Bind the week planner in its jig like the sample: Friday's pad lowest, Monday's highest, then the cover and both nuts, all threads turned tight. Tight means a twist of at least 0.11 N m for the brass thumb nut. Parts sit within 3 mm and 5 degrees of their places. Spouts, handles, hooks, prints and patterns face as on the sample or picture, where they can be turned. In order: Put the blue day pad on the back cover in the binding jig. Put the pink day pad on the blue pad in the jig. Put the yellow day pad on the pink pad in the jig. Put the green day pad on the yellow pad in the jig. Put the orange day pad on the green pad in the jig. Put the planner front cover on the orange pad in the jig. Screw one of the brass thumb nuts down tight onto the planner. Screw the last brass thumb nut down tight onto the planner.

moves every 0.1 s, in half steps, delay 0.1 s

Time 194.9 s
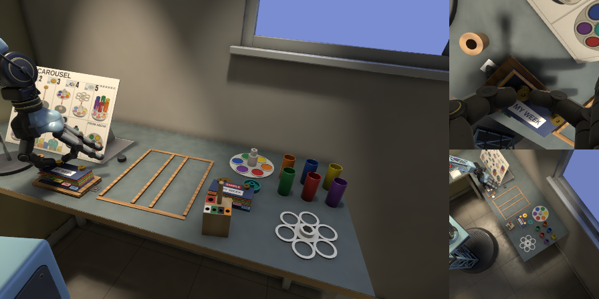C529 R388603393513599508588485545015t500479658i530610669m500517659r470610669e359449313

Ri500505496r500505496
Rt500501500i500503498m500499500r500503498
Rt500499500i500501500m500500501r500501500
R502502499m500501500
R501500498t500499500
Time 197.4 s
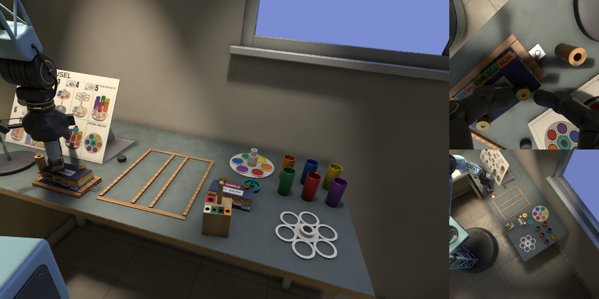C529 R388603393495600508446491584025t500475658i530625657m500523660r470624657e403432335

R500504500493500496500t500505500m500495500
R499504502493500496500t500505500
R501504502493500496500t500504500m500495500
R500502500t500499500m500499500
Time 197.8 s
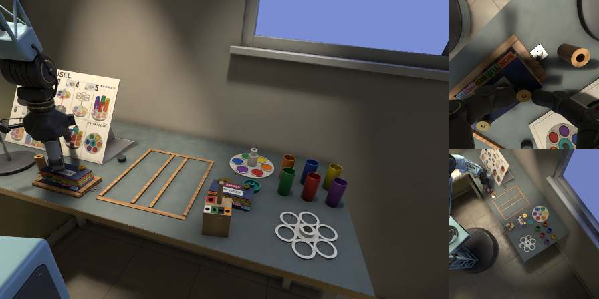C529 R388604394497600503446496584017t500478658i530625657m500519660r470624657e399434335

R500502500499500498500t500502498i500498502m500493497r500498502
R500502500t500507496i500494505m500487493r500493506
R500504500t500511494i500493506m500482490
Ri500493506r500492506
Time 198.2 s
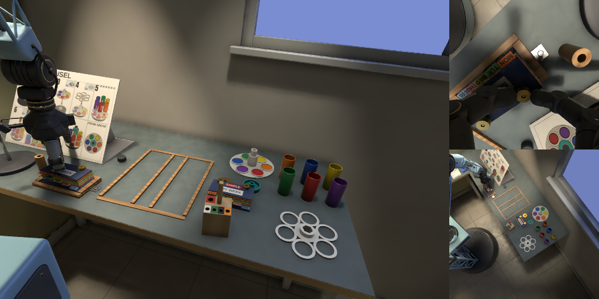C529 R388604394499600502446498584015t500479657i530621660m500517659r470621660e398434335

R501504498t500511495i500492506m500483491r500492506
Ri500492506r500492506
R500504500i500492506r500492505
Ri500492505r500492505
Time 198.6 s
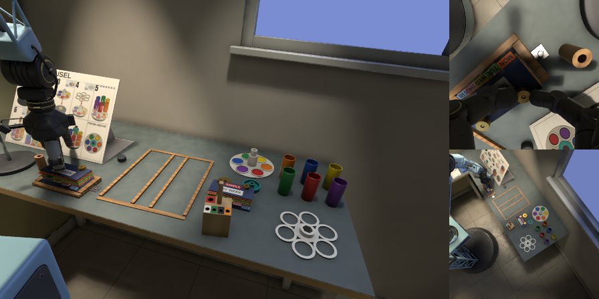C529 R388604393499600502446498584014t500480656i530612667m500517659r470612667e398434335

Ri500495503r500492505
Rr500492505
Ri500496502r500492504
Ri500497502r500495502
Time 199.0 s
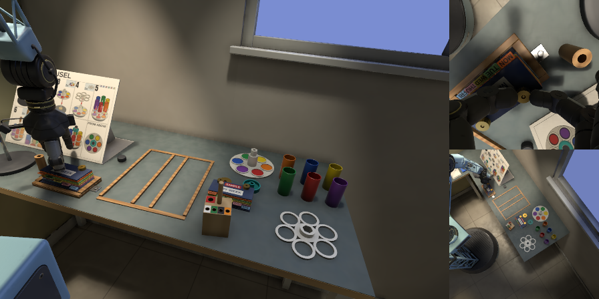C529 R388604394499600502446498584014t500480656i530606671m500517659r470602673e398434335

Ri500496502r500497501
Ri500497501r500497501
Rr500496501
Ri500497501r500496501
Ri500496502r500496501
Ri500495502r500495501
hold
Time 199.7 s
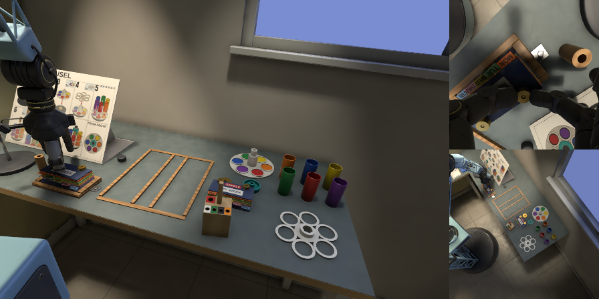C529 R388604394499600502446498584014t500480656i530596676m500517659r470590677e398434335

hold
hold
Ri500498500r500496501
hold
Ri500497500
Ri500496501r500497500
Ri500496501r500497500
Ri500495501r500497500
Rr500496500
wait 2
R500506500500520500500
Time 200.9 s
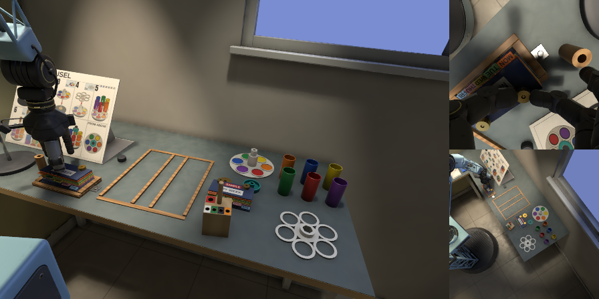C529 R388604394499600502446498584014t500480656i530586677m500517659r470580678e398434335

R500506500500540500500
R500506500500558500500
R502504501499570502500
R502504501499574502500
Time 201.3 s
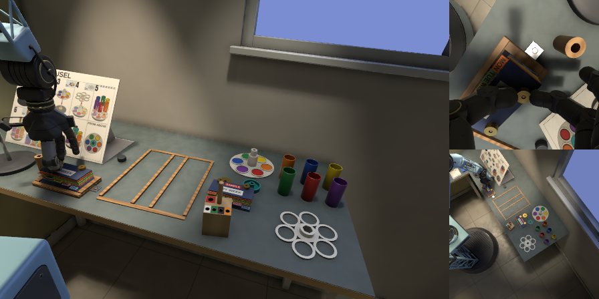C529 R388605394500600502475498597014t500480656i530586677m500517659r470579678e392436333

R502504501500576500500
R500504500500576500500
R501504498500576500500
R502504499500576500500
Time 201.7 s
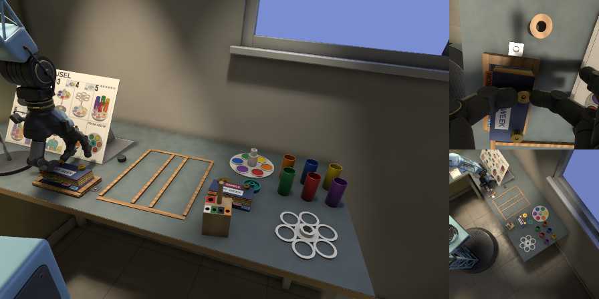C529 R388605393501600502537498593014t500480656i530586677m500517659r470579678e384438329

R502504499500576500500
R502504499500576500500e454522480
R502504499500576500500
R501504498500564500500
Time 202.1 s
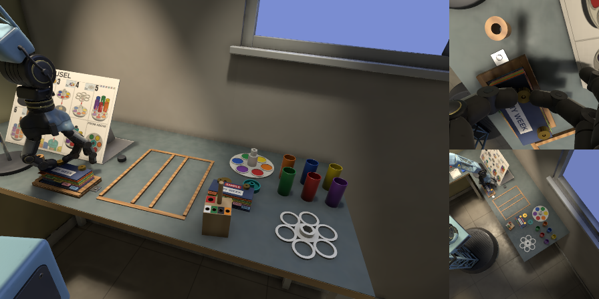C529 R388605393502600501580498560014t500480656i530586677m500517659r470579678e375442325

R500504500500550500500
R502504501500528500500
hold
hold
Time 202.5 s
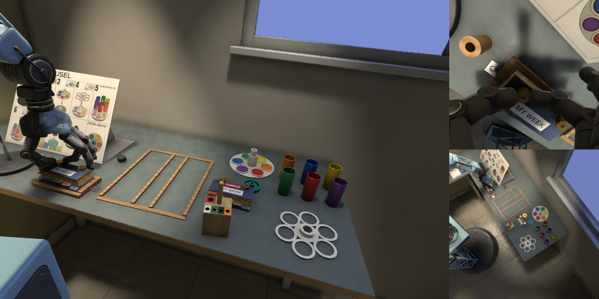C529 R388605393502600500592498540014t500480656i530586677m500517659r470579678e372444323

R502504501500502500500i500501501r500498502
Ri500510496r500508498
Ri500512495r500512496
Ri500512495r500512496
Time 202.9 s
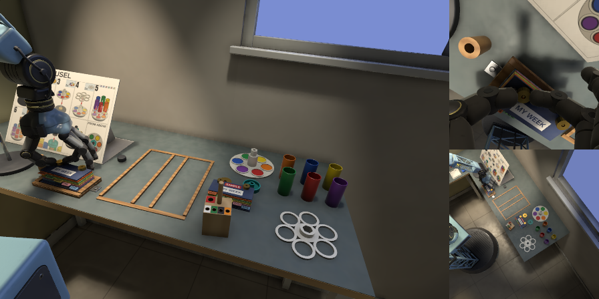C529 R388605393502600500592498540014t500480656i530593675m500517659r470585677e371444323

Ri500512494r500512495
Ri500511494r500512495
Ri500511494r500512495
Ri500510494r500511494
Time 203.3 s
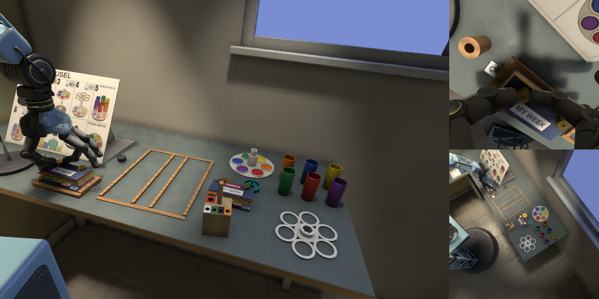C529 R388605393502600500592498540014t500480656i530607668m500517659r470600671e371444323

Ri500508495r500509495
hold
hold
Rt500505498m500491496r500501500
R501500498t500501500i500498501m500499500r500498501
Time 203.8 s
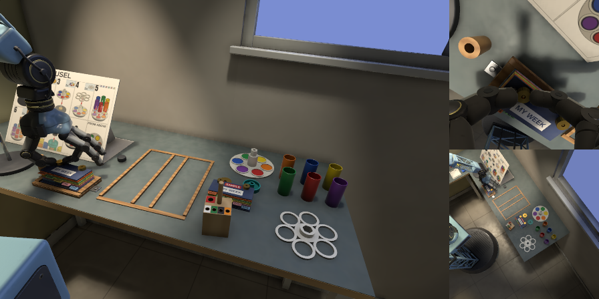C529 R388605393502600500592498540014t500480656i530615663m500517659r470609666e371444323

R501498498t500499500m500500501
R502498501m500500499
Rt500499499m500500499
Rt500499499i500501500m500501499r500501500
Rt500497500i500504498m500503500r500505498
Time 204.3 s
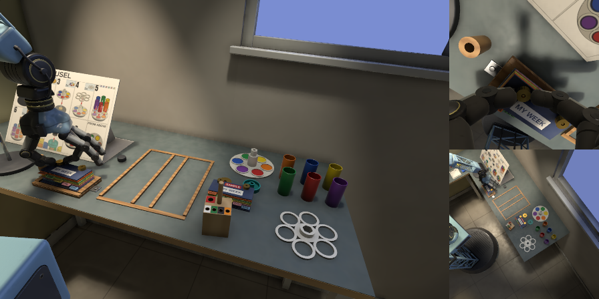C529 R388604393502600500592498539019t500477656i530614664m500519659r470607667e371443323

Rm500503500r500505498
R500498500502500499500r500504498
R500496500505500489500t500499501i500503498r500505497
R498492499508496481500t500500501i500505497m500501501r500509495
R496494499510478482500i500505497
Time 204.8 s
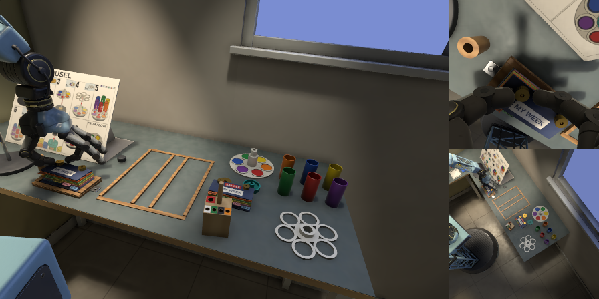C529 R389604393507600503592492539023t500475657i530618662m500522659r470614664e366445319

R498496499508456486500i500505497r500507495
R502498501507432490500r500504497
R499496502506418493500i500502498r500504497
R500498500503418497500
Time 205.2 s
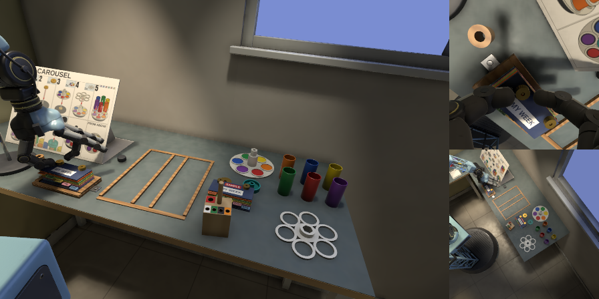C529 R388603394512598514563481575024t500475657i530623659m500522660r470624658e369440318

R502498501502420499500i500503497
R500498500502424501500
R500498500500428500500
R502500499500430500500
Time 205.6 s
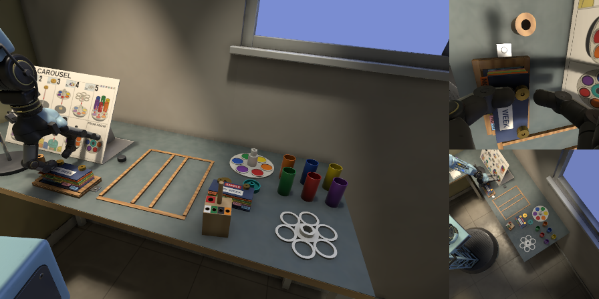C529 R388603394504598520518480596024t500475657i530622660m500522660r470625657e388432326

R500500500498428501500
R502500501498428501500
R502500501496434499500
R501502498493444496500
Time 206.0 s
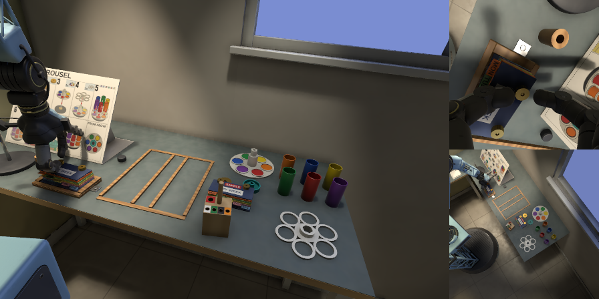C529 R388603394494598518466481592024t500475657i530622659m500522660r470625657e406429334

R498504499487464494500
R499506502485486494500e493514508
R500504500488498497500
hold
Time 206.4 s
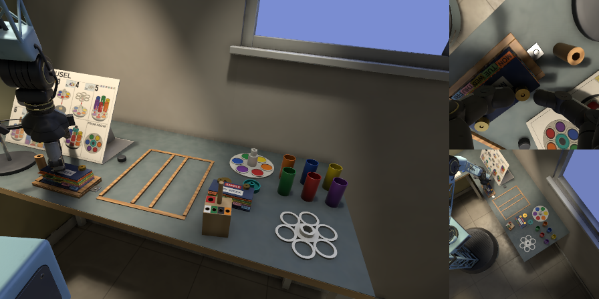C529 R387604394495599509445490583024t500475657i530622659m500522660r470625657e407432337

hold
R502500501
Rt500501500i500503497m500499500
R500500500499502498500t500504500m500496500
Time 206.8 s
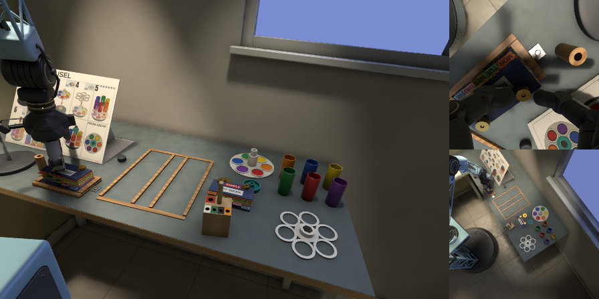C529 R388604394495600507446491584024t500475657i530622659m500522660r470625657e408432337

R502502501495502496500t500505500m500495500
R500502500493500496500i500503497m500495500
R501502502493500496500t500499500m500495500
R502502501495500496500t500501499i500502498m500495498r500499501
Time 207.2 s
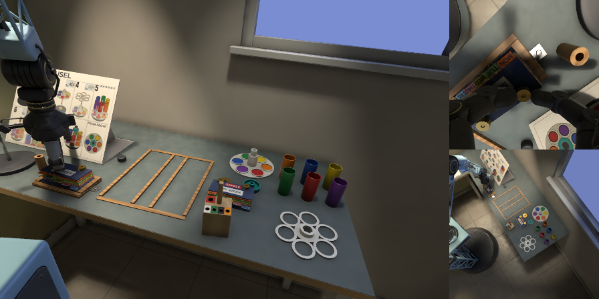C529 R388604394497600504446495584016t500479658i530621660m500518660r470625657e405433337

R502504501497500497500t500506497i500499501m500489494r500495505
Rt500511495i500496504m500483490r500493506
R500504500t500510495i500493506r500492507
Rt500511495i500492506m500483491r500491507
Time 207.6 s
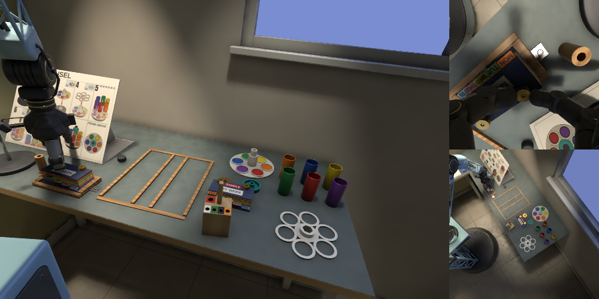C529 R388604394499600502446498584014t500479657i530618663m500517659r470618663e404434337

R500506500i500492506r500493505
Ri500493505r500494504
R500508500r500496503
Ri500498501r500495503
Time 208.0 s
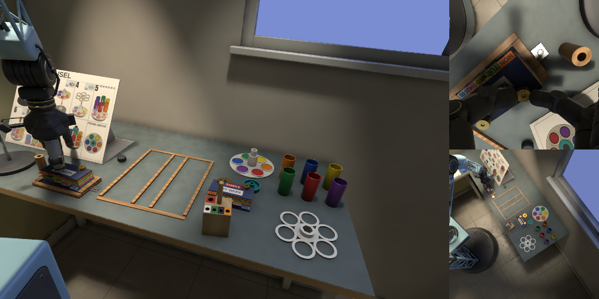C529 R388604394499600502446498584014t500480657i530609670m500517659r470610669e404434337

hold
Ri500499500r500498501
Ri500497502r500497501
Ri500499500r500499500
Ri500493504r500496502
Ri500499500r500496502
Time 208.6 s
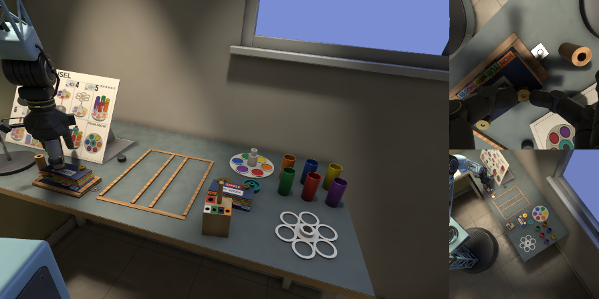C529 R388604394499600502446498584014t500480657i530603673m500517659r470603673e404434337

Ri500497501
hold
Ri500497501r500498501
Ri500496502r500498501
Ri500495502
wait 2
Ri500496501r500497501
Ri500496501r500498500
Ri500496501r500498500
Ri500496501r500498500
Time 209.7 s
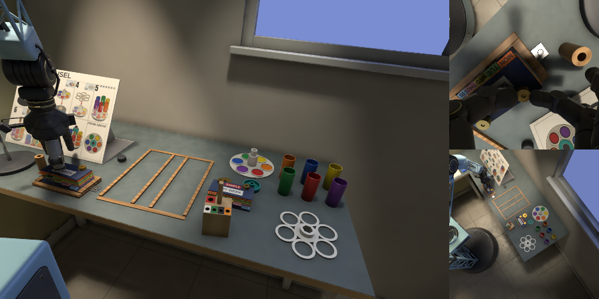C529 R388604394499600502446498584014t500480657i530590677m500517659r470595675e404434337

Ri500496501r500496501
Ri500496501r500495501
Ri500496501r500495501
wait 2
R500508500500518500500
R500508500500538500500e473506494
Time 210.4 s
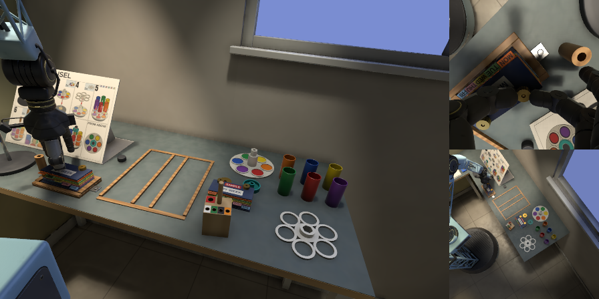C529 R388604394499600502450498587014t500480657i530586678m500517659r470589677e403434337

R502508501499556502500e465508490
R500508500499568502500e462508489
R500508500500574500500
R500508500500576500500
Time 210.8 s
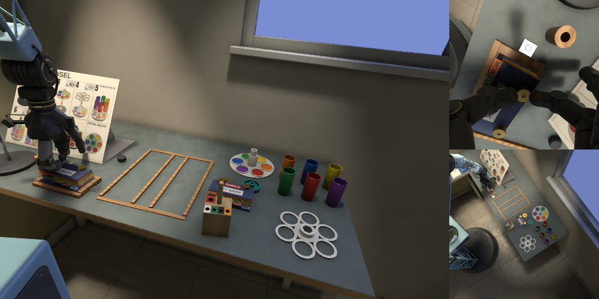C529 R388604394500600502494498600014t500480657i530586678m500517659r470589677e395435334

R500508500500576500500
R498508501500576500500
R498506501502576501500
R498506501502574501500
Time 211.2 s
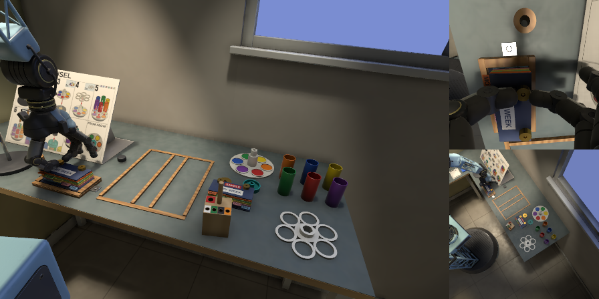C529 R389604393501600502548498588013t500480657i530586678m500516658r470589677e387437330

R499506502500574500500
R497506503498574499500
R496506501500564500500
R498506501500548500500
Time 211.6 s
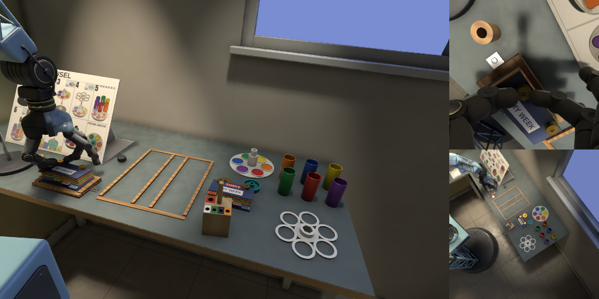C529 R389604393502600501584498553013t500480656i530586678m500517659r470589677e380440327

R497506503500528500500
hold
Ri500497500r500495501
hold
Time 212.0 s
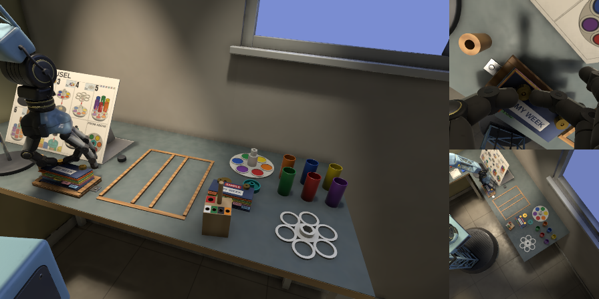C529 R389604393502600501590498543013t500481656i530584678m500517659r470587677e378440326

Rt500507497i500498500m500487494r500497501
R499504504t500503499i500502500m500495498r500502500
R499502502t500499500i500503500m500499500r500504499
R498500501m500501500
R498498501t500499500
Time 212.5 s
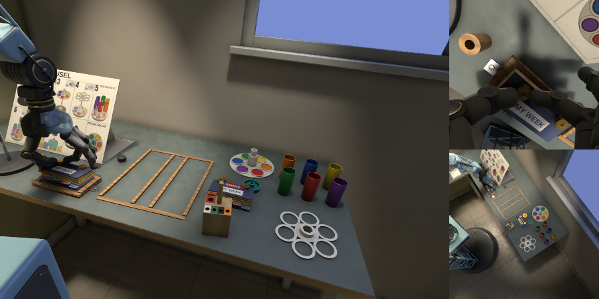C529 R389604393502600501590498543015t500479656i530586678m500518659r470588677e378440326

Rt500499500m500501500
Rt500497500i500512496m500503500r500511496
Rt500496500i500513495m500504500r500512496
Rt500496501i500513495m500503500r500511496
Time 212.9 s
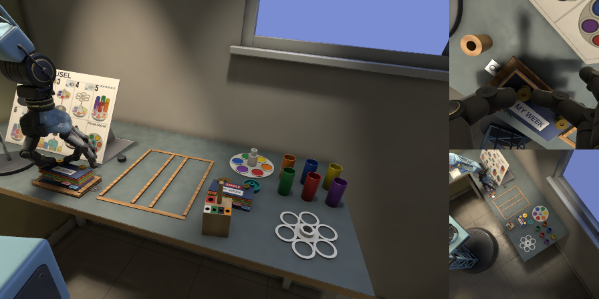C529 R388604393502600501590498543019t500477656i530592676m500520659r470594675e378440326

R502500501i500507497m500501500r500507497
R500498500t500496501i500510495m500504500r500511494
Ri500516491r500516490
R498496499i500517490m500504501r500516490
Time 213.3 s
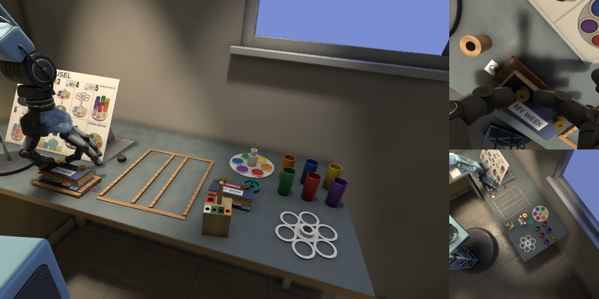C529 R388604394502600501590498543027t500474657i530604671m500523659r470606670e378440326

R499496498i500515490r500513491
R499496498i500509493r500509494
Ri500505495r500505496
Rr500503497
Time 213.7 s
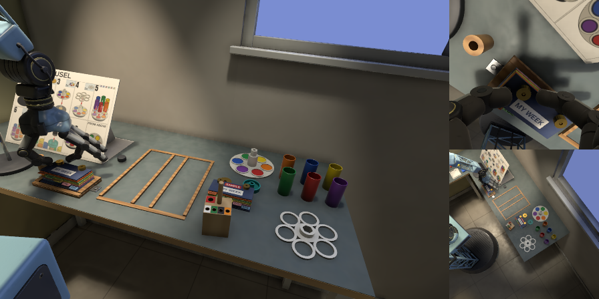C529 R388603393502600501590498543031t500472657i530621660m500526660r470623658e378440325

R500500500i500504496
Ri500505496
hold
R500498500t500498501i500505496m500502500
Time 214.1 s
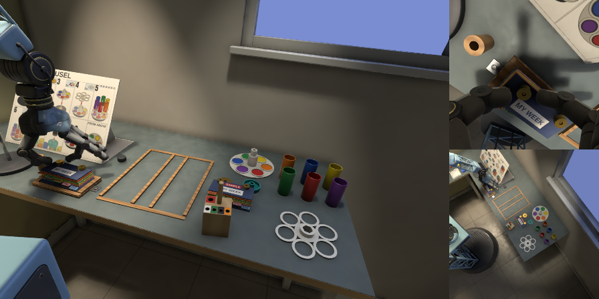C529 R388603393502600501590498543031t500471657i530623658m500526660r470624657e378440325

R500488500t500495501i500502498m500505500
R500474500t500494500m500507500
R501448496t500495500m500505500e500470471
R504426493i500502498e504456457
